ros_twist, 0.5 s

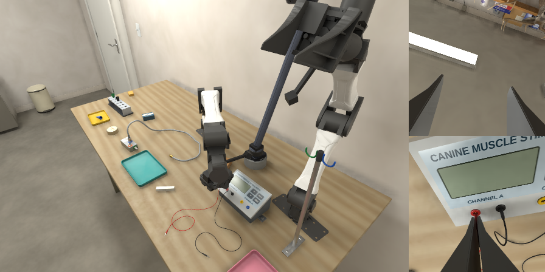R 228 98 69, 0 0 -100, -11 99 0, 3. L 257 307 600, 94 2 34, 1 100 -7, 75. Camera 578 599 716, -39 -73 -56, -86 51 -5

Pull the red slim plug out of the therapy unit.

right_twist: {linear: {x: 0.044, y: 0.020, z: 0.066}, angular: {x: 0.22, y: -0.17, z: -0.05}}
right_gripper: {position: 0.000}
left_twist: {linear: {x: 0.000, y: 0.000, z: 0.000}, angular: {x: 0.00, y: 0.00, z: 0.00}}
left_gripper: {position: 0.075}
